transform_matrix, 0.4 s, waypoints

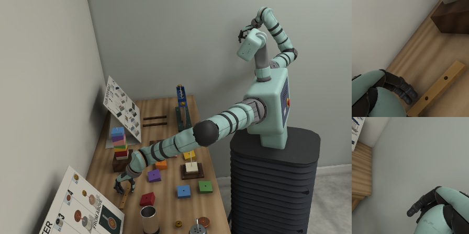R 260 -483 1252, 12 6 -99, 97 -24 10, 23, tips 12 15 104, 13 64 105, 5 36 62. L 491 586 896, -1 0 -100, -94 -33 1, 30, tips 13 -18 104, 20 -60 106, 5 -61 105. Base. Camera -175 1335 1748, 41 -78 -47, -90 -42 -9
right matrix: 0.233 0.965 0.119 0.260 0.969 -0.241 0.060 -0.483 0.086 0.101 -0.991 1.252; gripper: 0.023; thumb: 0.012 0.015 0.104; index: 0.013 0.064 0.105; middle: 0.005 0.036 0.062
left matrix: 0.332 -0.943 -0.007 0.491 -0.943 -0.332 0.003 0.586 -0.005 0.005 -1.000 0.896; gripper: 0.030; thumb: 0.013 -0.018 0.104; index: 0.020 -0.060 0.106; middle: 0.005 -0.061 0.105
base: 0.000 0.000 0.000

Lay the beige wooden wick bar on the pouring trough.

right matrix: 0.233 0.965 0.119 0.259 0.969 -0.241 0.060 -0.483 0.086 0.101 -0.991 1.252; thumb: 0.012 0.014 0.104; index: 0.013 0.065 0.105; middle: 0.005 0.036 0.061
left matrix: 0.332 -0.943 -0.005 0.490 -0.943 -0.332 0.003 0.586 -0.004 0.003 -1.000 0.893; gripper: 0.026; thumb: 0.013 -0.021 0.104; index: 0.020 -0.057 0.106; middle: 0.005 -0.058 0.105
